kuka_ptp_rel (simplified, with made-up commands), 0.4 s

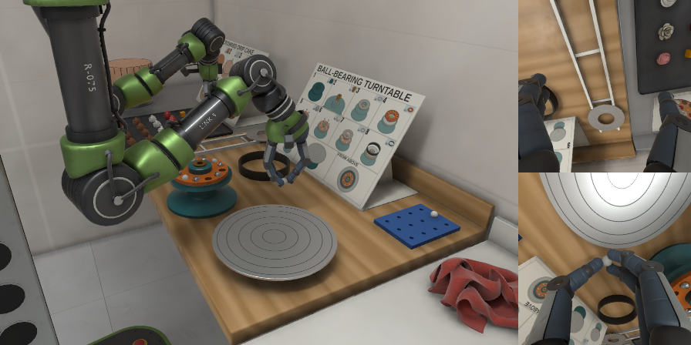R joints -7 -9 127 -23 -85 -148, 443 -222 113, 0 0 -100, -86 50 -1, 4, tips 0 -11 145, 12 12 147, -12 9 146. L joints 0 10 109 -36 -98 -126, 533 281 131, 0 -1 -100, 42 91 -1, 126, tips 0 86 139, 12 -85 140, -12 -85 140. Torso joints 662. Base. Camera -58 -837 522, 51 73 -45, 82 -57 0

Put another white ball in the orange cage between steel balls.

R: PTP_REL {A1 -17.66, A2 -5.59, A3 6.31, A4 -8.55, A5 -8.05, A6 13.20}
R: GRIP(0.0)
R: SET_thumb({thumb_x 0.0, thumb_y 0.0, thumb_z 1.0})
R: SET_index({index_x 0.0, index_y -1.2, index_z -0.4})
L: PTP_REL {A1 0.00, A2 0.05, A3 -0.10, A4 0.01, A5 0.02, A6 0.01}
